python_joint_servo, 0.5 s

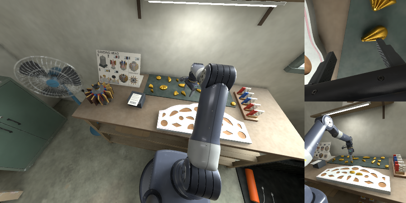R joints 1 57 55 0 68 59, 649 -12 83, -1 0 -100, 87 50 -1, 76. Torso joints 538. Base. Camera 16 168 707, 60 12 -79, 19 -98 0
arm.servo_j([0.020, 1.003, 0.963, -0.004, 1.182, 1.027])
arm.gripper.move(0.076)
torso.move(0.538)
base.move(0.000, 0.000, 0.000)

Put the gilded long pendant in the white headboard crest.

arm.servo_j([-0.012, 1.135, 0.774, 0.000, 1.232, 0.952])
